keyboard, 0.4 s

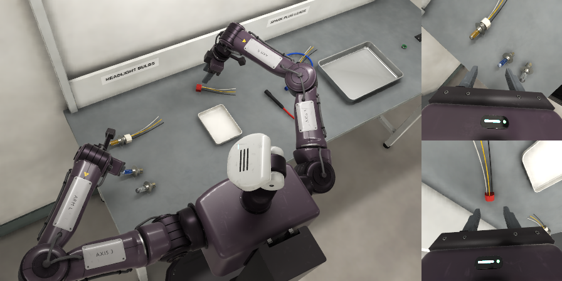R 97 1156 1018, -33 94 2, -7 0 -100, 52. L -214 1141 588, 8 91 41, 93 8 -36, 64. Base. Camera 2110, 9 85 52, 99 -10 0

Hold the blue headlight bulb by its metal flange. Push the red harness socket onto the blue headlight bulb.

R> d1 f3 w6 e3 L> d19 f18 w9 k3 e25 l2
